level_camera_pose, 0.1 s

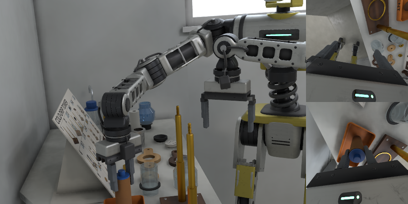R -106 440 915, 0 100 0, 74 0 67, 41. L 179 319 977, 0 100 0, -89 0 46, 110. Base. Camera 1307, -2 24 97, 100 6 0
R473610479500600500574500567041 L545580494500600500411500546110 B500500500

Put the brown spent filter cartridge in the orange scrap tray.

R473610479500600500574500567054
